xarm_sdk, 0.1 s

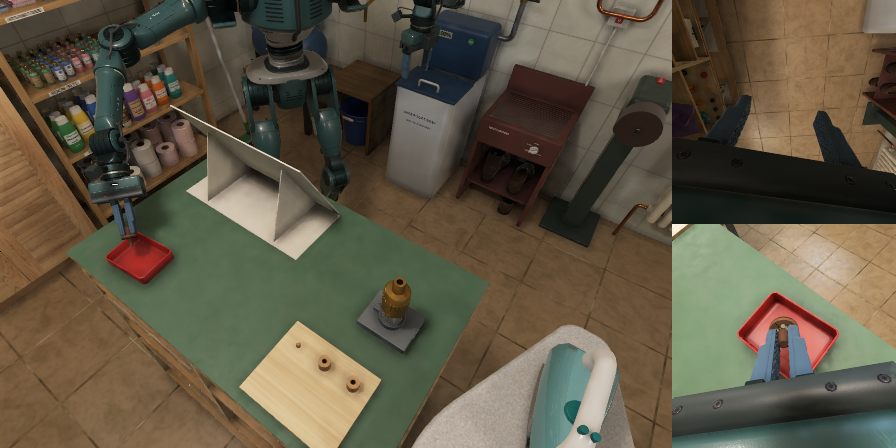R 624 -565 89, 74 -2 -67, -2 -100 1, 11. L 372 299 230, -1 1 -100, -30 95 1, 72. Base. Camera 1370 -304 805, -63 22 -75, 33 94 1
right.set_servo_cartesian([624.4, -565.3, 89.5, 178.9, -47.8, -0.3])
right.set_gripper_position(86)
left.set_servo_cartesian([371.9, 298.7, 229.6, 179.5, -0.3, -162.4])
left.set_gripper_position(555)
base.move(0.0, 0.0, 0.0)

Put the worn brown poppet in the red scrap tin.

right.set_servo_cartesian([625.7, -564.7, 81.5, 178.9, -47.8, -0.4])
right.set_gripper_position(69)
left.set_servo_cartesian([371.9, 298.6, 229.6, 179.5, -0.3, -162.4])
base.move(-0.1, 0.1, 0.0)
